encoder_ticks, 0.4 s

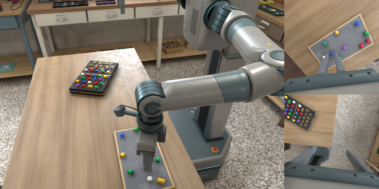R joints 121 52 -94 122 -63 97 -109, 460 -247 259, 0 0 -100, 0 -100 0, 128. L joints 104 81 -109 87 -87 85 -17, 508 657 42, 0 -1 -100, -38 -93 1, 24. Torso joints 663. Base. Camera 615 1064 629, -17 -78 -60, -98 21 0
3420,2635,977,3437,1328,3147,813,128,3228,2969,812,3036,1057,3013,1857,24,663,0,0,2048

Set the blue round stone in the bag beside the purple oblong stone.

3420,2635,977,3438,1328,3147,813,128,3224,2968,811,3040,1053,3008,1862,24,663,0,0,2048
